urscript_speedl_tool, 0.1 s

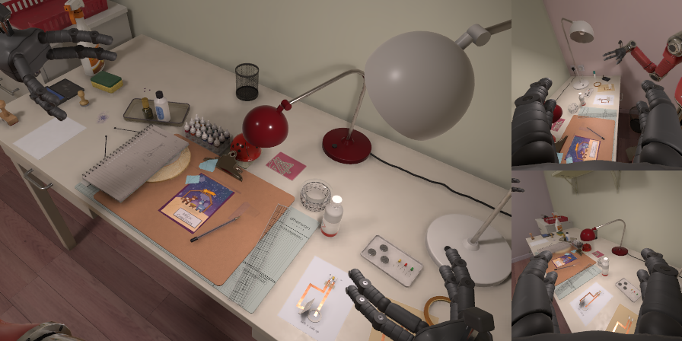R 218 509 281, -22 16 96, 97 -1 22, 126, tips 18 -74 147, 18 74 147, -18 74 147, -18 -74 147. L -283 376 571, 93 17 -33, -36 18 -92, 126, tips 18 74 147, 18 -74 147, -18 -74 147, -18 74 147. Camera 838, 1 72 69, 100 -2 0

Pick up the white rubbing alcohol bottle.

speedl(in_tool([-0.001, -0.004, -0.002, 0.00, 0.01, 0.00]), a=5) # right
rq_move(0) # right
set_thumb([0.000, 0.000, 0.000]) # right
set_index([0.000, 0.000, 0.000]) # right
set_middle([0.000, 0.000, 0.000]) # right
set_ring([0.000, 0.000, 0.000]) # right
speedl(in_tool([-0.002, 0.004, -0.001, 0.00, 0.00, 0.00]), a=5) # left
rq_move(0) # left
set_thumb([0.000, 0.000, 0.000]) # left
set_index([0.000, 0.000, 0.000]) # left
set_middle([0.000, 0.000, 0.000]) # left
set_ring([0.000, 0.000, 0.000]) # left
